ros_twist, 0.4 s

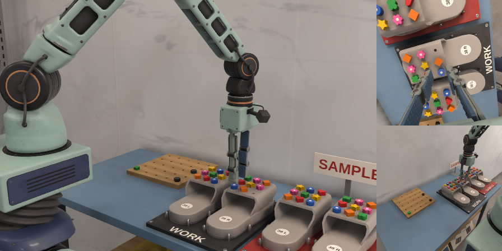R 421 -298 134, 0 0 -100, -100 -1 0, 32. Base. Camera -497 -849 536, 76 60 -25, 61 -79 -1

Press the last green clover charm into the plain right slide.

twist: {linear: {x: 0.035, y: 0.215, z: 0.012}, angular: {x: 0.00, y: 0.00, z: 0.00}}
gripper: {position: 0.032}
cmd_vel: {linear: {x: 0.000, y: 0.000}, angular: {z: 0.000}}
